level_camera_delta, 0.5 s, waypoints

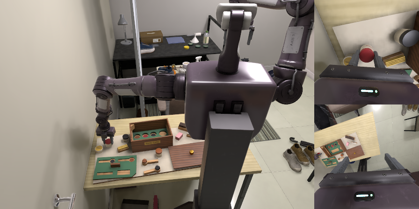R 405 421 1097, 0 100 0, 100 0 -10, 110. L -357 1029 982, 0 100 0, 99 -1 -10, 40. Base. Camera 1878, -2 60 80, 100 3 0

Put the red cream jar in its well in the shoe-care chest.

R500500499500500500500 L541418512500495500490
